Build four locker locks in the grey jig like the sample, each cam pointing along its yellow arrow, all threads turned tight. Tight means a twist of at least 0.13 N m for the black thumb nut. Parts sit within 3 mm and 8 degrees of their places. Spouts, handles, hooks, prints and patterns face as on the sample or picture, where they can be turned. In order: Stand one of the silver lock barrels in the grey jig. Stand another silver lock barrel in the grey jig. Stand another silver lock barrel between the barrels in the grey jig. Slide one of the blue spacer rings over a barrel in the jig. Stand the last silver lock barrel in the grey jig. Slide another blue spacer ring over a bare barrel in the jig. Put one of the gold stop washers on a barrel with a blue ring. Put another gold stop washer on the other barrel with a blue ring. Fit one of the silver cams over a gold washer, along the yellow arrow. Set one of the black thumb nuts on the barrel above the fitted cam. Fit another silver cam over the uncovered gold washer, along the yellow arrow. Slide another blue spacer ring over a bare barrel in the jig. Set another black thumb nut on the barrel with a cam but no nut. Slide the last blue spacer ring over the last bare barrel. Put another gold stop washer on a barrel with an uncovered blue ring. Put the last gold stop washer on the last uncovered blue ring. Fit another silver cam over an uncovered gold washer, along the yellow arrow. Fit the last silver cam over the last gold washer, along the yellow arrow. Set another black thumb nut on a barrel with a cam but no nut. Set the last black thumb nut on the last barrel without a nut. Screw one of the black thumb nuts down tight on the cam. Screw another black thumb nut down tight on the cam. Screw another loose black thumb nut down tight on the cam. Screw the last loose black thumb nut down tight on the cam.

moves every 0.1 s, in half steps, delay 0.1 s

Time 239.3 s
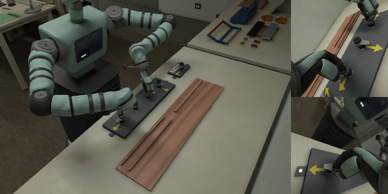C541 R460686435499600500492500600017t513525604i520555605m505555605e396629395 L491686478500600501464499593017t514474604i520445605m505445605e523629561

R498498501500604500500t501511497i499495499m500494498 L500498504498606501500
R498498501502600499500t501510497 L502498503499602503500t499494499i500502500
R497498502499598498500t501509498i500496499 L503498501498596501500
R497498502499596498500t501508498i500497499m500495499 L504498500498592501500t500492498
R498498504500594500500t501507498 L502498499501594502500t499494498m500504499
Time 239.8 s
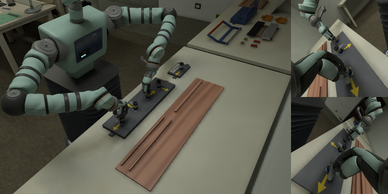C541 R460686435499600499577501564017t512525604i520554605m505555605e379623393 L491686479501600501555499584017t513475604i520445605m506444605e523623565

R498500504500592500500t501506498m500496499 L500498500499596503500t499496499i500501499m500503499
R499500505500596500500t501505499i499498500m500496499e496534500 L500498500498598501500t499498500m500503500
R498498504499604498500 L500498500500602500500t499499500i500500499m500502500
R499498503498610497500t501506499 L497498499500606500500t500497499m500504499
R502498503498610497500t501505499i500497499 L497498499499608498500i500501500
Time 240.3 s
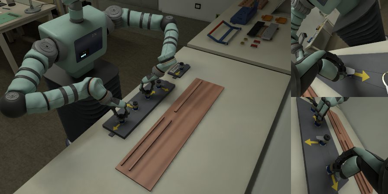C541 R460686435499600500597501475018t513525604i520555605m505556605e381630393 L491686478499600500600501503019t513476604i520445604m506445605e521630547

R502498503499598498500t500503499i500498499m500498499 L500498500501596497500t500498499m500502499e474490416
R500496504497574499500t499500500i500501500m500499500 L500498500502574499500t499500500i500500501m500499500
R499496503497546499500t500499500m500501500 L498496501501548497500t499501500i500499500m500498500
R499496503497520499500t500498500i500502500m500502500 L499498503501520497500t499502500i500498499m500498500
Rt501498500i500503500m500503500 Lt499503500i500497499m500497500
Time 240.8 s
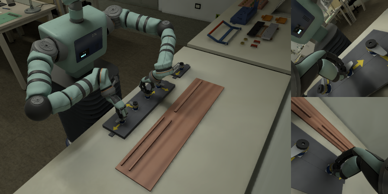C541 R461686435500600500567500425021t512523604i520556605m506557605e397634396 L492686478500600500584500446021t513477604i520444605m506443605e516628533

Rt500497500i500503500m500503500 Li500496500m500497500
Rt500497500i500503500m500503500 L498496501t500504500m500496500
Rt500497500i500503500 Lm500498500
R499496503500484500500i500502500 L499496503500484500500i500499501
R499494503500462500500t501498500 L499492503500460500500
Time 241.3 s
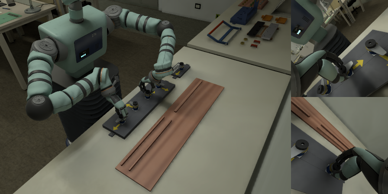C541 R461686435500600500570500429028t512519604i520561605m506561605e395634396 L492686478500600500587500451029t513481604i520440605m506439605e516628534

R498492504501434502500 L498490504499432498500
R497492502501408502500 L498494504499408498500
R497494502502394499500 L498494504498396501500e524498585
R498496501502390499500 L500496504498392501500
R497496499502394499500 L500498504498394501500
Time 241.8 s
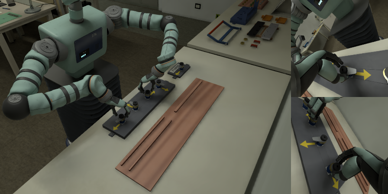C541 R460685435498600499600502506030t513518604i520561605m506561605e377627393 L491685478501600500594499533030t513482604i520439605m506439605e522627554

R501496497502398499500 L499498503498398501500
R502496499502404499500 L499498503498402501500
R502496499503408498500 L498498501498406501500
R500496500503408498500 L495498503498410501500
R501496502502408499500 L495496503500412500500e499516510
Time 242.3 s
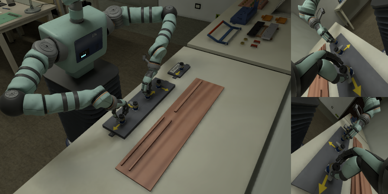C541 R460685435500600500556500583030t513518604i520561605m506561605e381627393 L491685478501600501531499595030t513482604i520439605m506439605e523619565

R501496502500410500500 L496496500500410500500
R499496503500404500500 L499498498497402499500
R499498503500396500500i500499500m500499500 L499498498497396499500t500499500i500502500m500501500
R501498502500392500500t500504500i500496500m500495500 L499498498499392498500t500496500i500505500m500505500
R501500502498394501500 L499500498499390498500i500505500
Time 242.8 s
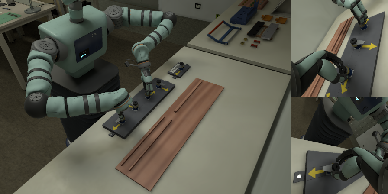C541 R461685435500600501465499594028t513519604i520560605m506560605e402631397 L491685478499600500441499581027t513481604i520441605m506440605e522627555

R498502501497408499500i500495500m500495500e576490527 L500500500501406497500t500496500i500505500m500505500
R498502501497432499500t500503500i500495500m500496500 L498500501501432497500t500497500m500504500
R498500501498476501500t500503500m500499500 L498500501501476497500t500499500i500501500m500501500
R497500502498526501500t500501500i500499500 L498500501502524499500t500496499i499502499m500502499
R497500502498568501500t500503499i500498499m500498499 L499500503503564501500t501491498i499505499m499505498e515520565
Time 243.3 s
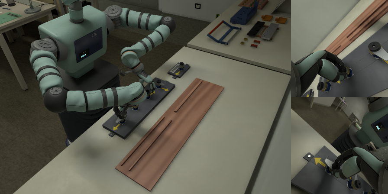C541 R461686435500600501432499573020t513523604i520555606m506555605e411630400 L491686478500600500414500551019t513477604i520446605m506444605e520627544

R498500501498598501500t501509498i499495498m500495498 L498498504500592500500t501488497i499506498m499506497
R497498502498610501500t502512497i499494499m500494498 L499498505500608500500t500489497i499506498
R496496500500614500500i499494499 L499498505500612500500t499489497i499507498m500507498
R496498500499610498500t502512497i499493498m499494498 L500498504500606500500
R498498501499602498500t503512497m499493498 L502500503498598501500e501452522
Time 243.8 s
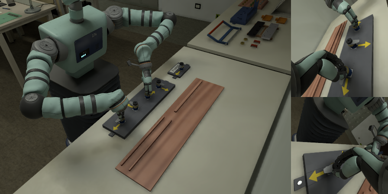C541 R460686435499600499523501597017t512524604i520554605m506554605e389630394 L491686478501600501492499600017t514475604i520447605m505446605e523626565

R498498501502596499500 L504500502498594501500
R498498501502594499500m500494498 L504498500500590500500e500484484
R498498504499592498500 L504498500498588501500
R496500505499592498500 L503498501499588503500t496489497i499508498m500505499
R497500506500594500500e486516499 L500498500501590502500
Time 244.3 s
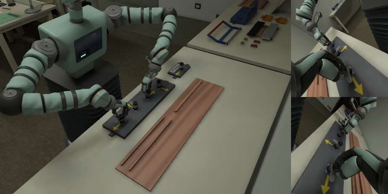C541 R460686435499600499590501544016t510525604i520553605m506554605e377624393 L492686478501600500570499571017t517475604i520446605m505447605e523623562

R499500505502598499500t507512497 L499500498501586502500
R499498503501608497500 L499498498500572500500t493489496m501504498
R500498504499604498500 L498498501500550500500t492490497
R500498504499582498500t511512497m499491497 L498498501500524500500t491491497m501502499
R500496504498554497500
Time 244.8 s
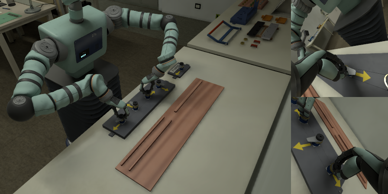C541 R460686435499600501591501458016t508525604i520553605m506555605e385633394 L492686478500600500597500524016t518475604i520446606m505448604e522628551

R500496504499526498500
hold
hold
R497498502500518500500 L499498503500520500500
R497498502500534500500t508512497i499497500 L499498503500540500500
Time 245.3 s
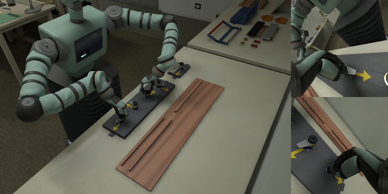C541 R461686436500600500583500444016t512525604i520552604m506555605e390635395 L491686478500600500598500518016t517475604i520446606m505447605e521628550

R499498503500538500500 L500498500500558500500
R499498503500538500500 L499500498500570500500
R498498501500524500500t507509497i499499499m499492497 L497500499501562497500t491491497i500506498
Rt505507498 L497498499501546497500
Rt504505499i500501500m499493498 L497498499500526500500
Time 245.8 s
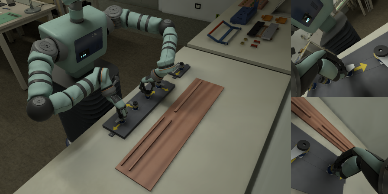C541 R461686436500600500567500425013t516527604i519550604m505555605e397636396 L492686478500600500594500466015t519474604i520447605m505447605e518629538

Rt500504499m499492498 L497498499500510500500
Rt499507498i500498500m499491497
Rt499508497
Ri499496499m500491497
Rt499507498m500492497
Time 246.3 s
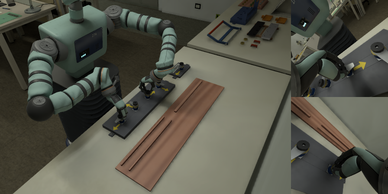C541 R461686436500600500567500425012t515527603i519549604m505554605e397635396 L492686478500600500593500463015t519474604i521447605m505447605e517629537

Ri500499500
Rt499505499m500494498 Lt494494498i499504499
R497500499500498500500t500502500m500498500 L498498501500500500500t498498500i500501500m500501500
Rt501500500i500501500m500501500 L499498503500498500500t500501500i500499500m500499500
R496498500500496500500t500499500i500502500m500502500 L500498504500496500500t499502500i500499500m500498500
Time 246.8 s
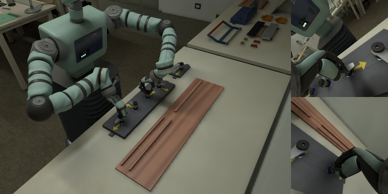C541 R461686435500600500567500426013t515526604i519548604m505555605e396635396 L491686478500600500593500464015t521474604i521446606m505447605e518629537

R496498500500496500500t500498500i500503500m500502500 L499498503500496500500t498503500i500498500m500497500
R498498501500496500500t500497500i500503500m500502500 L499498503500496500500t498503500i500498500m500497500
R499498503500492500500t499494500i500509501m500505500 Lt497507500i500493499m500492500
R498494501500480500500t498495500i500511501 L498498501499498498500t495507500i500492499m500492500
R498492501500462500500t498496501i500508501 L498496501t495506501i500494500
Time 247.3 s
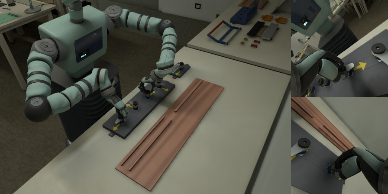C541 R461686435500600500574501433025t515521604i519557605m505560605e393635395 L492687478500600500594500467029t518481604i521439605m505439605e518629538

R497492502500432500500t498497500m500501500 L498496501500500500500t495503500i500498500
R497494502500406500500t499498500i501501500 Lt497501500
R497496499502396499500t499499500 Lm501500500
R497496499502396499500 L499498503
R500496500502398499500
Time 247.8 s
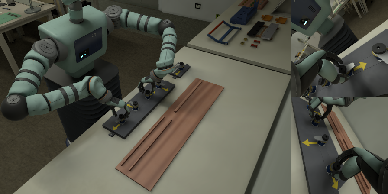C541 R460686435498600499599502510031t513518604i520561605m505561605e376628393 L491686478500600500594500467034t513484604i521437605m505437605e518629538

R502496499502400499500
R502494499502400499500
R503494501502398499500t500503500i500498500m500497500
R501496502502396499500t500505500i500495500m500495500
R501500502502398499500m500495500
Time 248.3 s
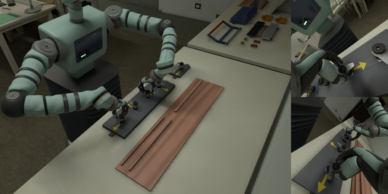C541 R460686434500600499548501588026t513520604i520559605m505559605e383628393 L492687478500600500594500467034t513484604i521437605m506437605e518629538

R502502503502416499500t500504500i500495500m500495500
R500502504500444500500t500501500i500499500m500499500
R498500504498486501500t500505499i499498499m500498499
R497498502498528501500t501510497i499496499m500496498
R497498502498560501500t501512497i499494499m500495498
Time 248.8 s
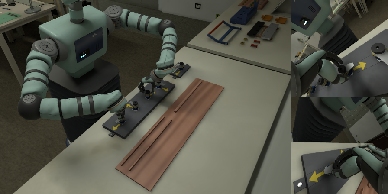C541 R460686435500600500517500599018t513524604i520556605m505555605e389631394 L492687478500600500594500467034t513484604i521437605m506437605e518629538

R497498502500578500500
R497498502500586500500t503511497i499494498m500494498
R498498504500584500500t505512497m500493498
R499498503501568497500t506511497i499496499m499492497
R501498502501550497500t507511497m499491497
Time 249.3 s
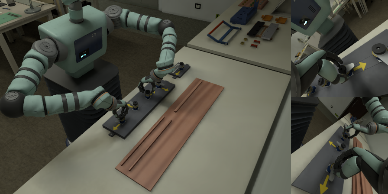C541 R460686435500600500578500562016t508526604i520552604m506557605e377626393 L492686478500600500594500467034t513484604i521437605m506437605e518629538

R501498502500528500500
Rt510511497i499499500
R500498500500502500500
Rt512512497
R498498501500504500500t512513496i499497499m499489496
